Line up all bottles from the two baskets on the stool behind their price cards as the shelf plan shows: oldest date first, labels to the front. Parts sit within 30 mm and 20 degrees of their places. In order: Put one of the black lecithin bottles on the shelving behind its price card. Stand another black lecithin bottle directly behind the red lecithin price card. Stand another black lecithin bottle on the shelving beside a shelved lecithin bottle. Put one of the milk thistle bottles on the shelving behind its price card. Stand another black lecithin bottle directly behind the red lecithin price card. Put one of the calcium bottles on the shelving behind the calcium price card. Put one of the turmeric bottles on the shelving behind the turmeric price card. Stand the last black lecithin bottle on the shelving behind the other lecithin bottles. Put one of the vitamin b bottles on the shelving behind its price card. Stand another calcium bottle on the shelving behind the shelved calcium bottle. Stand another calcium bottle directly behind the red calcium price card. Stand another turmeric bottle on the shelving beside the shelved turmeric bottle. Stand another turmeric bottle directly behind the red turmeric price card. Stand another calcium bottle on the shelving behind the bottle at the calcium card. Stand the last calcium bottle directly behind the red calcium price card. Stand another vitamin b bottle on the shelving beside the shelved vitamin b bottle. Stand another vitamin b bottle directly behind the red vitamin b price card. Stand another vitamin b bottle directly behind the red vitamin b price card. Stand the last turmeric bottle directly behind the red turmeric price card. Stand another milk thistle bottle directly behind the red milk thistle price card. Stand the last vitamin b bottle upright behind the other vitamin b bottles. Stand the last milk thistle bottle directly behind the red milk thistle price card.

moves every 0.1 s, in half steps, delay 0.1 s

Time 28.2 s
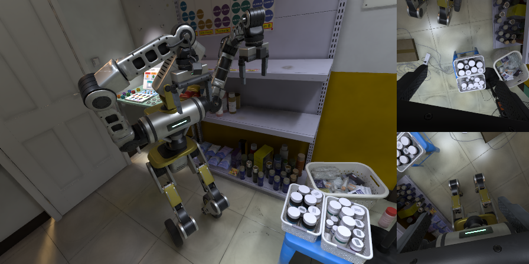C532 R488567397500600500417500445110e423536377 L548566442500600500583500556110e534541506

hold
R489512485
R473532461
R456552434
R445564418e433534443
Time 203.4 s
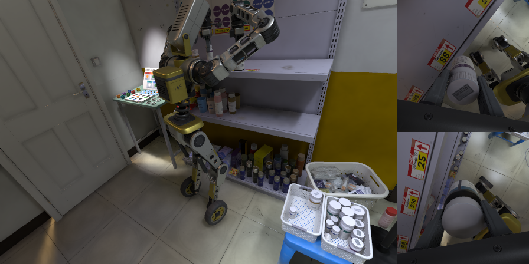C532 R550557538500600500500500400057e569526473 L510556593500600500481500402042e451524629

R500498500
hold
hold
hold
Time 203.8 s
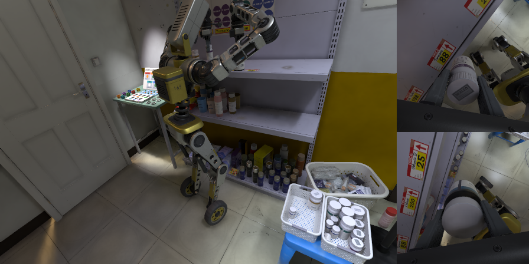C532 R550557538500600500500500400057e569526473 L509556593500600500481500402042e451524629

hold
R500498500500474500500e493492495 L504506518500538500500e493502503
R500498500500446500500 L507510535500576500500e493512510
R499498502500434500500e502502501 L509512543500590500500e490514510
R500500500500434500500e497496498 L507512545500590500500e492514511
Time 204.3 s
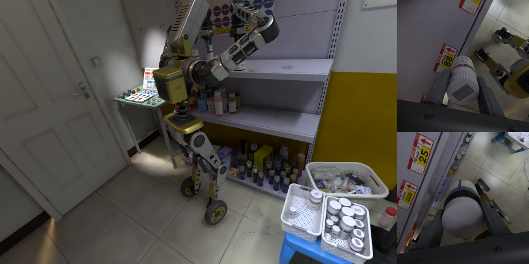C532 R550557538500600500525500403057e568526473 L510558598500600500448500414042e450526630

R500500500500436500500 L509512543500590500500e490510507
R498498499500436500500e502502501 L509512543501590498500e491512509
R500498500498434499500e498496499 L509512543501592498500e494514508
R500498500500438500500 L509512543500592500500e495510507
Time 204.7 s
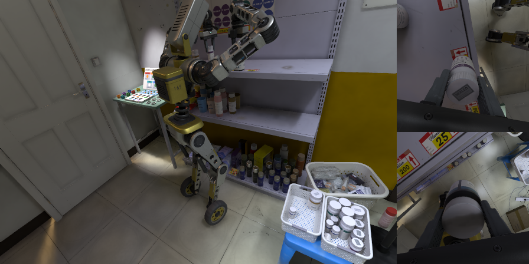C532 R550557538500600500567500426057e568525472 L512561607500600500406500465042e448529632

R500498500500462500500 L507514542502592501500e497514508
L509512543500592500500e497512508
L509512543500592500500e497508505
R497500500500500500500 L509512543501590498500e498512506
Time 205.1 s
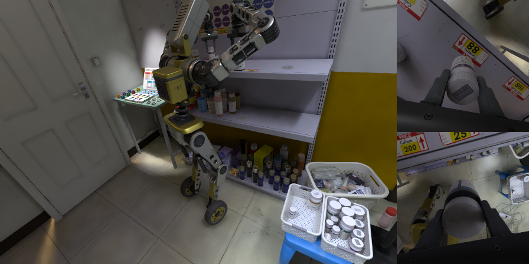C532 R550557538500600500582500443057e568526473 L514563615500600500403500523042e447531633

L507514542501590498500e503522510
R500498500 L507516542500592500500e505524511
L509520546502586501500e506522509
L511524547503576500500e504522508
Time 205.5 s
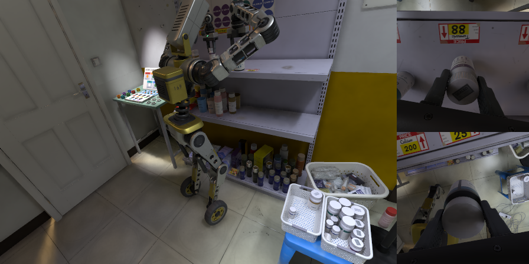C532 R549557538500600500582500443057e568526473 L515566625500600499439500579042e447535635

L509532549500546500500e501522508
L509538549500518500500
L507538532
R500500500 L502530514
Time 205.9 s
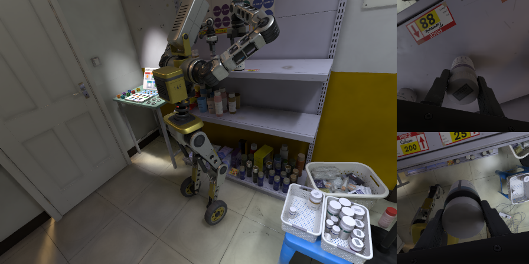C532 R550557538500600500582500443057e569526473 L517573635500600500471500596043e448539637

L501516506
hold
L500502500
hold
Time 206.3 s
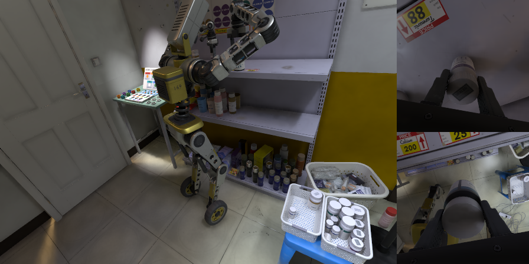C532 R550557538500600500582500443057e569526473 L517577637500600500471500596043e448541638

L500502500500500500510
L500502500500500500506
hold
hold
L500492497
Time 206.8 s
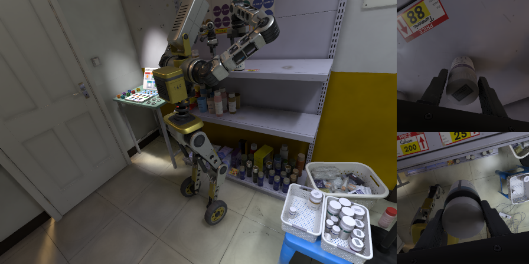C532 R550557538500600500582500443057e569526473 L517577637500600500471500596049e448541638

L500460497
L499424494
L495408479500498500500e512454479
L491412457500496500500e504442474
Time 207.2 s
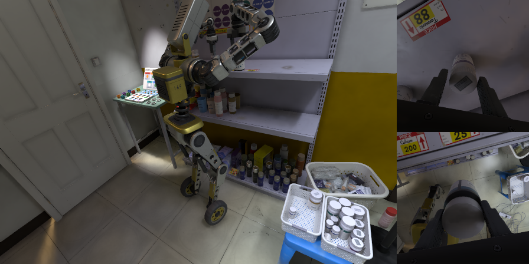C532 R550557538500600500582500443057e569526473 L517567636500600500471500596049e450535635

L486434423500494500500e493448475
L480460394500492500500e486450475
L475488377500492500500e485460480
L473504370500492500500e493470483
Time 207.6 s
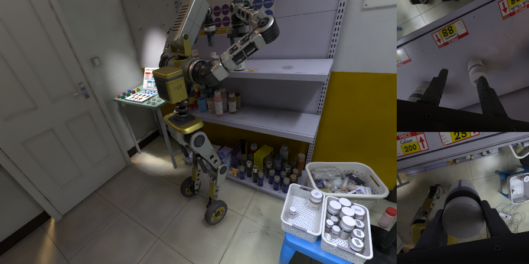C532 R550557538500600500582500443057e569526473 L514554618500600500466500594049e447525630

L475512377499492502500e502476484
L478512393497494500500e507478483
L487508436
L495504477
